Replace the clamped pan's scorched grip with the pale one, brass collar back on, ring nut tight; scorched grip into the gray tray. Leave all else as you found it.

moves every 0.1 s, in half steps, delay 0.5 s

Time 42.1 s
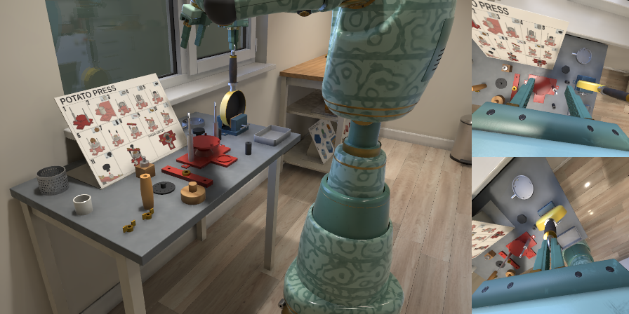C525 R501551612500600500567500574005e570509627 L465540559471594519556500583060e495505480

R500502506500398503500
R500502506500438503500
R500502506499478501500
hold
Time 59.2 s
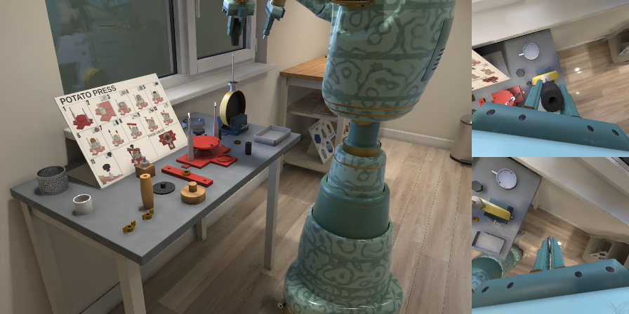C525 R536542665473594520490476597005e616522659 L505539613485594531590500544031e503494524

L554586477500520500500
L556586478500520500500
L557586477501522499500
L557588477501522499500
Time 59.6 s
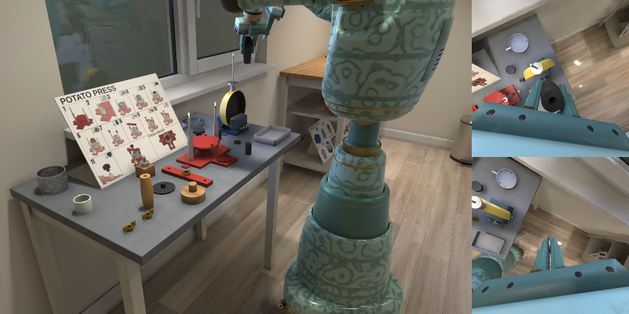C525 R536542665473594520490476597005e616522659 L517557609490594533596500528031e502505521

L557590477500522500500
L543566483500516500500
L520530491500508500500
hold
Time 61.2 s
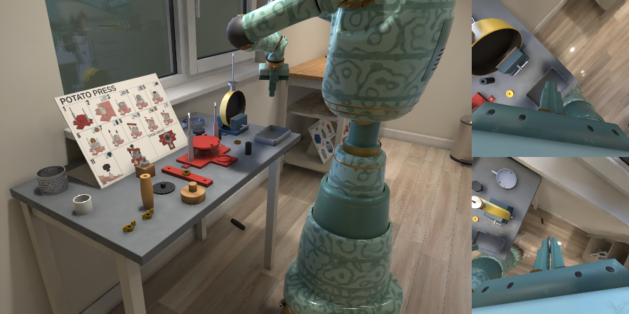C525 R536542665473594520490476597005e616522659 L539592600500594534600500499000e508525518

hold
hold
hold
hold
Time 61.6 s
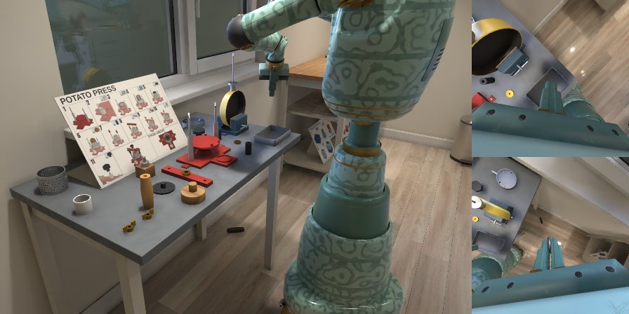C525 R536542665473594520490476597005e616522659 L539592600500594534600500499000e508525518

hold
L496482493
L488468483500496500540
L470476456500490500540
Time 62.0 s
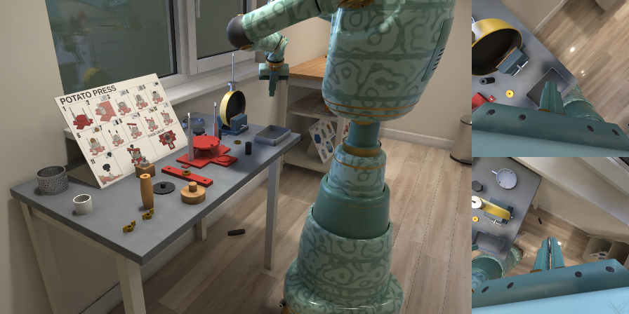C525 R536542665473594520490476597005e616522659 L539592600500594534600500499000e508525518

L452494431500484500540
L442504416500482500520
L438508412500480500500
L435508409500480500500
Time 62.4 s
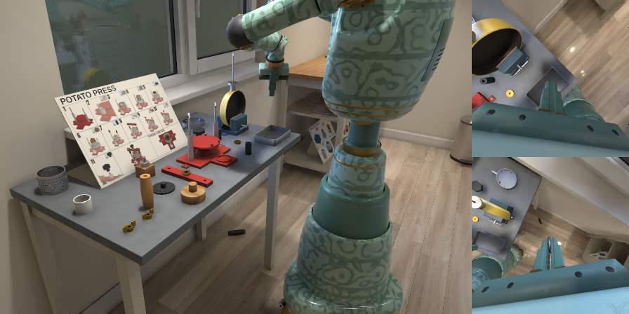C525 R536542665473594520490476597005e616522659 L539590599500594534600500499000e506523516

L436508410500480500500
L438508409500480500500
L438508409500480500500
L435508409500478500500
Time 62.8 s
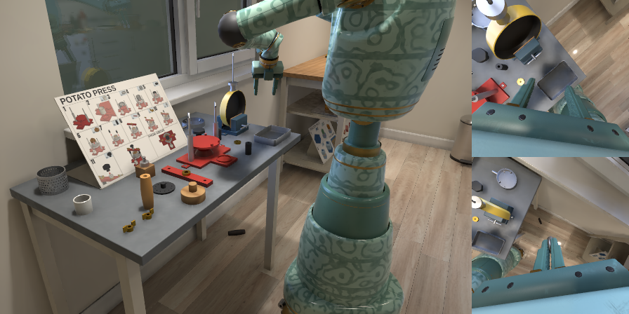C525 R536542665473594520490476597005e616522659 L528589584496594534599500511059e500521498

L435508409500478500500
L436508407500480500500
L436508410499480501500e519472422
L435510409499480501500
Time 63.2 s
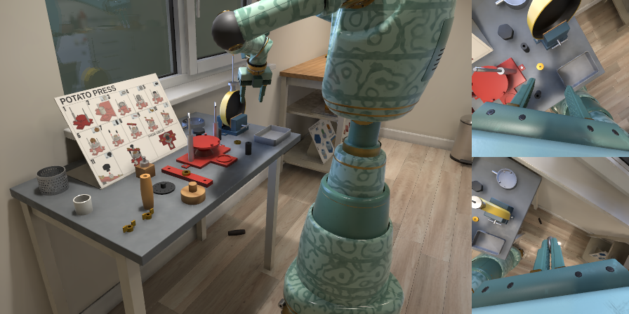C525 R536542665472594520490476597005e616522659 L514590564491594534597500526059e500520476

L436508410500480500500
L438508409500480500500
L435506409500478500500
L436508407500478500500
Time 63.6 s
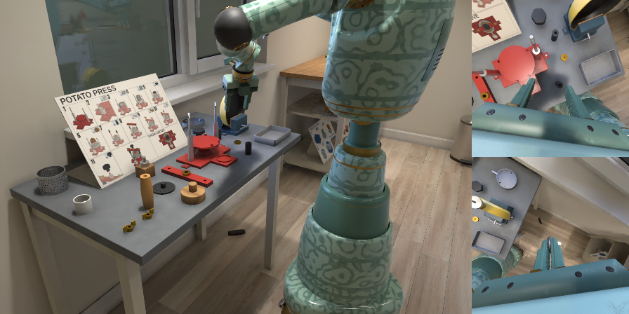C525 R536542665473594520490476597005e616522659 L498592542485594532590500543059e503515457

L436508410500480500500
L436508407500480500500
L438506409500480500500
L436506407499480501500
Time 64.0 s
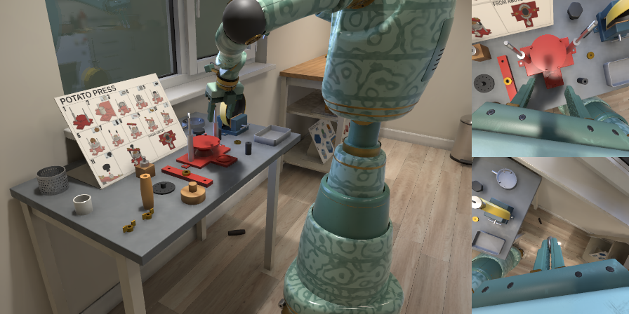C525 R536542665473594520490476597005e616522659 L486594525481594529584500554059e509510444

L436508407499480501500
L436508410500480500500
L435506409501478501500
L438506409500478503500
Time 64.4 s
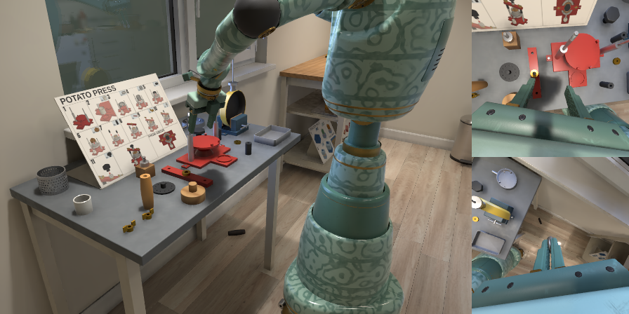C525 R536542665473594520490476597005e616522659 L472596505477594526575500567059e515506436

L438508409499480501500e495498506
L441508414500482500500
L447510425500484500500
L466524449499488501500
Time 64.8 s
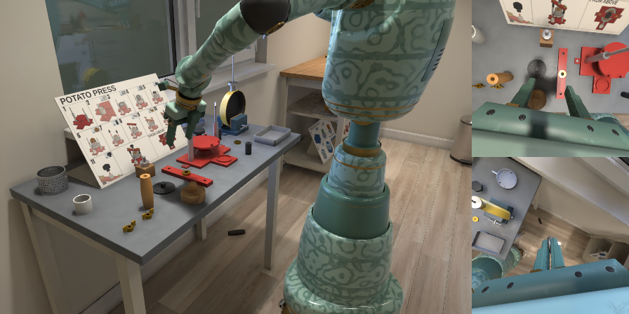C525 R536542665473594520490476597005e616522659 L458598486473594523564500577059e517505433

L484532476499494501500
L497522492
hold
hold
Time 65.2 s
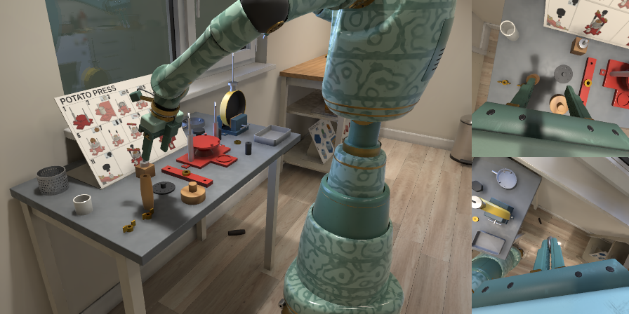C525 R536542665473594520490476597005e616522659 L445600467470593519552499586059e515506435

hold
L499516501
L496532504
L496552507
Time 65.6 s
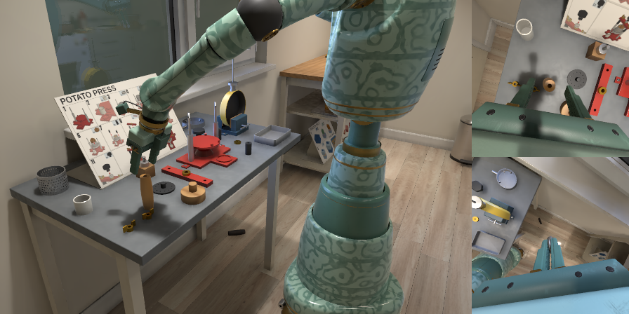C525 R536542665473594520490476597005e616522659 L441605462469593517548500588059e514509437

L496564504
L497564503
L499558501
L500544500
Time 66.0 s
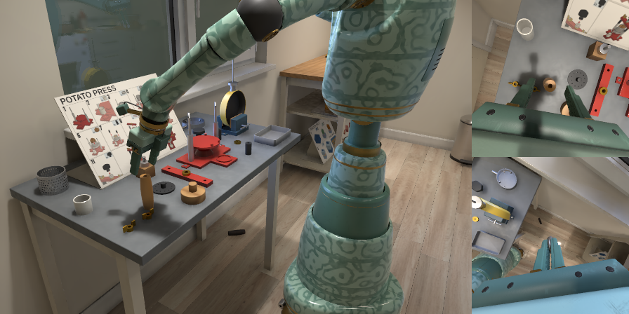C525 R536542665473594520490476597005e616522659 L441607462469594517548500588059e513512439

L501532499
L501516499
hold
hold
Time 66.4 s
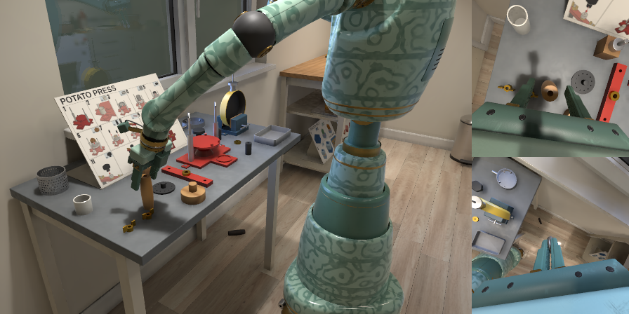C525 R536542665473594520490476597005e616522659 L440622463469594517548500588059e512523448

hold
L500498500500500500460
L500498500500500500460
L500500500500500500460
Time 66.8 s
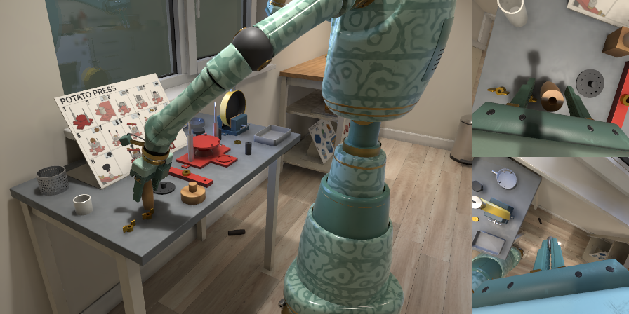C525 R536542665473594520490476597005e616522659 L440626463469594517548500588059e512527451

hold
hold
L501498499
L501498499500500500464
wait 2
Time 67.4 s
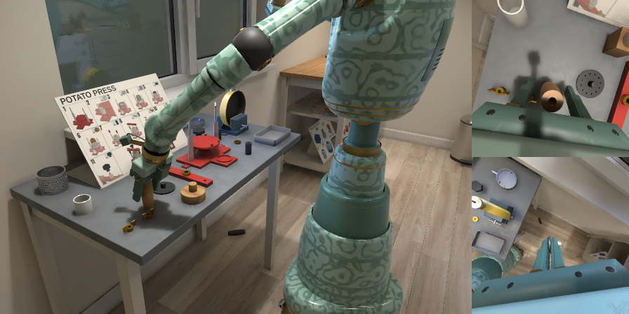C525 R536542665473594520490476597005e616522659 L440626463469594517548500588059e512527451

hold
hold
hold
L500480500
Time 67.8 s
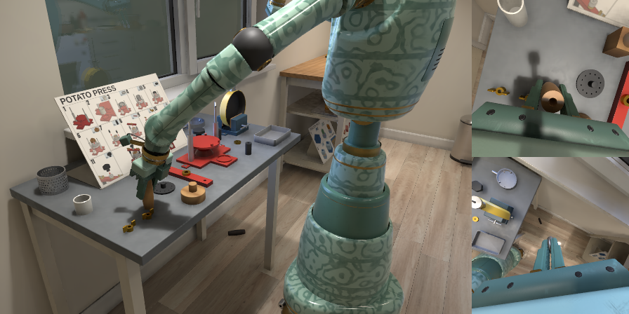C525 R536542665473594520490476597005e616522659 L440626463469594517548500588031e512527451

L500456500
L502430504
L509414514
L517412535501504499500
L524420556501506499500
L529436574500508500500
L533448585500508500500
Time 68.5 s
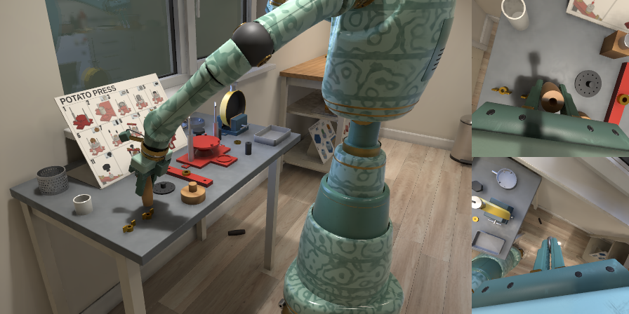C525 R536542665473594520490476597005e616522659 L440620463469593517548500588031e512519445

L536454591501510499500
L536456594501510499500
L534456592500510500500
L536456591500510500500
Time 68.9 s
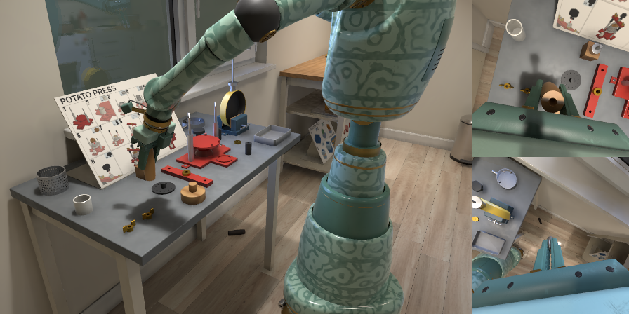C525 R536542665473594520490476597005e616522659 L444602471469593518551500586031e514507437

L537456592501510499500
L536456591501510499500e478492526
L534456589499510499500
L536456591499510499500
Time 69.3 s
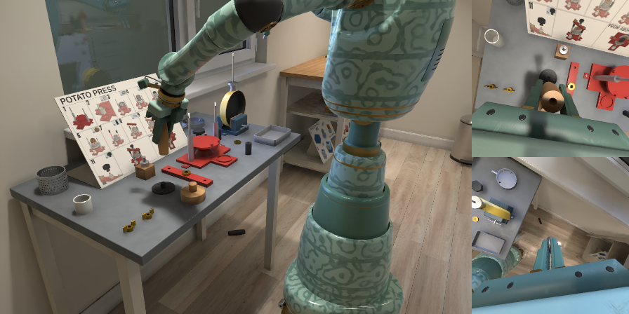C525 R536542665473594520490476597005e616522659 L452591493470593520557500582031e513504437

L536458591500508500500
L536456591500508500500
L536456591500510500500
L536456591500510500500
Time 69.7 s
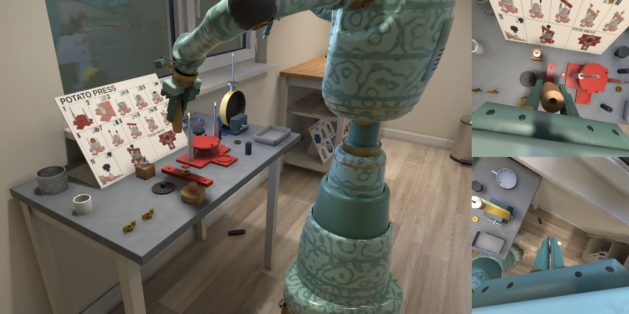C525 R536542665473594520490476597005e616522659 L459583510472593522562500578031e509503443

L534456589501510499500
L535456588501510499500e474484566
L537454589500510500500
L537456589500510500500
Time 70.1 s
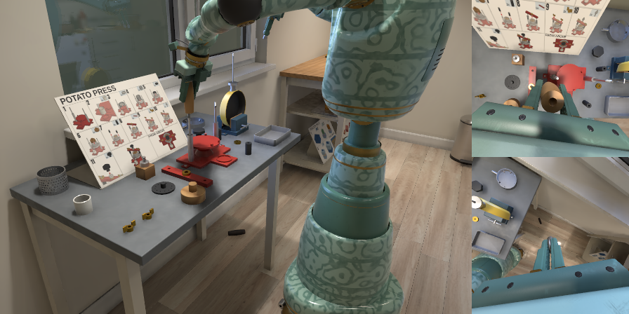C525 R536542665473594520490476597005e616522659 L467572532474594524568501573031e503503453

L536456591501510501500
L534456589501508501500
L536454591500508500500
L536454591500510500500
